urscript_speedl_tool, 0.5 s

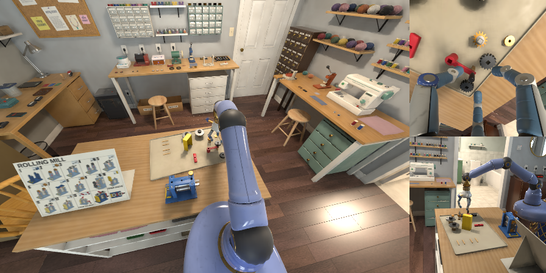R 87 686 652, 0 100 -2, 94 1 35, 60, tips 0 -38 147, 33 19 147, -33 19 147. Base. Camera 784, 0 72 70, 100 0 0

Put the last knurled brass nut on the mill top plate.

speedl(in_tool([0.032, 0.035, 0.058, 0.00, 0.00, -0.01]), a=5)
rq_move(147)
set_thumb([0.000, 0.000, 0.000])
set_index([0.000, 0.000, 0.000])
set_middle([0.000, 0.000, 0.000])
set_base([0.000, 0.000, 0.000])
